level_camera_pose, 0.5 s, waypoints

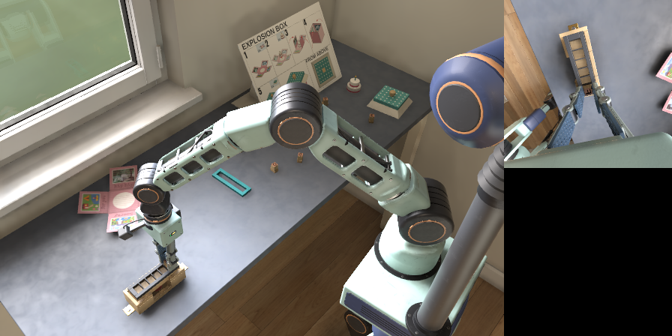R -212 1025 691, 0 100 1, -72 -1 69, 22. Base. Camera 1108, 0 71 70, 100 0 0
R447756423500600501428499569022 B500500500

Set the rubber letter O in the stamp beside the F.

R447752423500600501428499570036
